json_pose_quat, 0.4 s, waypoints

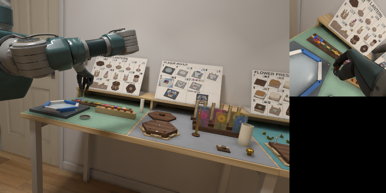R 479 60 132, 1 0 -100, 98 18 1, 7, tips 15 34 124, 24 53 125, 6 58 125, -10 41 57, -21 41 52. Base. Camera -257 -688 334, 89 41 -20, 44 -89 10
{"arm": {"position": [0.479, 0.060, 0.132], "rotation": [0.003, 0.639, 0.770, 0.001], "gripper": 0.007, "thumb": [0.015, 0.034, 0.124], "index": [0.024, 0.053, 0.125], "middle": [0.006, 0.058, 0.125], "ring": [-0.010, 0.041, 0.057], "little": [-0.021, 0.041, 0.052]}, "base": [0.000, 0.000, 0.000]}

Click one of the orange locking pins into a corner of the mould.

{"arm": {"position": [0.424, 0.169, 0.131], "rotation": [0.002, 0.639, 0.770, 0.001], "gripper": 0.000, "thumb": [0.019, 0.061, 0.113], "index": [0.020, 0.038, 0.118], "middle": [0.005, 0.044, 0.118], "ring": [-0.010, 0.043, 0.056]}}
